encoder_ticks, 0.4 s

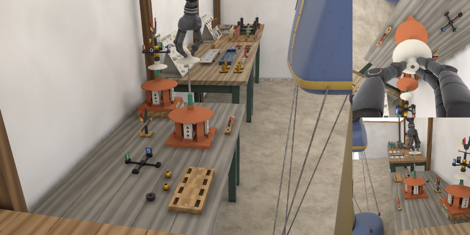R joints 125 54 -126 133 -77 0 129, 591 -355 447, 13 -14 -98, 82 58 2, 20, tips 0 -21 176, 15 21 178, -15 21 178. Torso joints 842. Base. Camera 327 1248 784, 19 -91 -38, -98 -18 -6
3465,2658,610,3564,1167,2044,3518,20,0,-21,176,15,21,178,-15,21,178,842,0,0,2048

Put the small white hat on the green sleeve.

3455,2660,609,3564,1172,2036,3518,5,0,-8,171,15,11,174,-15,11,175,842,0,0,2048
